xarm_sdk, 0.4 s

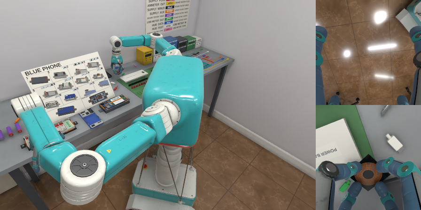R 467 -375 79, 2 0 -100, 98 -19 2, 30, tips 0 -21 123, 22 0 123, 0 22 124, -22 0 123. L 423 412 156, 0 0 -100, 0 -100 0, 126, tips 0 73 123, 73 0 123, 0 -73 123, -73 0 123. Base. Camera -12 762 729, 11 -78 -62, -98 -19 6
right.set_servo_cartesian([466.6, -375.4, 78.9, 179.1, -0.1, 78.8])
right.set_gripper_position(200)
right.move_thumb(0.0, -20.9, 122.8)
right.move_index(22.4, 0.0, 123.3)
right.move_middle(0.0, 22.1, 123.5)
right.move_ring(-22.3, 0.0, 123.4)
left.set_servo_cartesian([422.6, 412.1, 156.0, 180.0, 0.1, 0.0])
left.set_gripper_position(850)
left.move_thumb(0.0, 72.7, 123.1)
left.move_index(72.8, 0.0, 123.1)
left.move_middle(0.0, -72.8, 123.1)
left.move_ring(-72.8, 0.0, 123.1)
base.move(0.0, 0.0, 0.0)

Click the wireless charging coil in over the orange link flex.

right.set_servo_cartesian([421.5, -283.4, 79.7, 179.6, -0.4, 69.9])
right.set_gripper_position(100)
right.move_thumb(0.0, -19.2, 122.2)
right.move_index(16.6, 0.0, 121.4)
right.move_middle(0.0, 16.6, 121.7)
right.move_ring(-16.6, 0.0, 121.6)
left.set_servo_cartesian([422.4, 412.1, 155.5, 180.0, 0.0, 0.0])
